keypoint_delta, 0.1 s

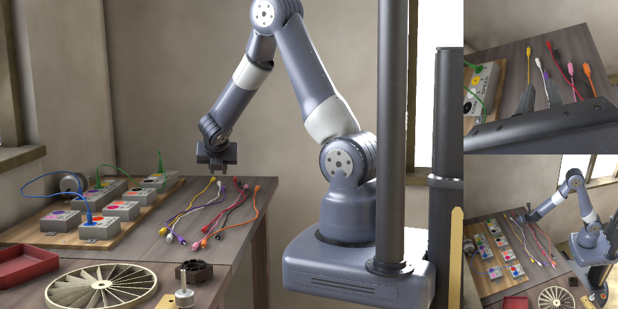R -54 381 1644, -1 66 75, 100 6 -4, 24. Base. Camera 458, -1 20 98, 100 4 0

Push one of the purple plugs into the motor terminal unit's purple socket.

R512522502499494505500489510 B500500500
